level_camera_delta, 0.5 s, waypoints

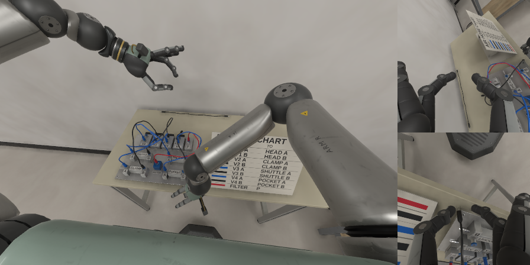R -13 653 194, -6 98 17, -91 1 -41, 30, tips 0 -25 145, 23 98 133, 0 22 147, -23 102 129. L -97 234 444, 78 61 14, -36 61 -70, 30, tips 0 25 145, 23 -103 129, 0 -23 147, -23 -102 129. Base. Head 6 49. Camera 1555, 0 76 65, 100 0 0

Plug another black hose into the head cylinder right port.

R499507528517498489501t500500500i500505495m500500500r500501499 L500500500t500500500i500499499m500500500r500499499 B500500500 E500499
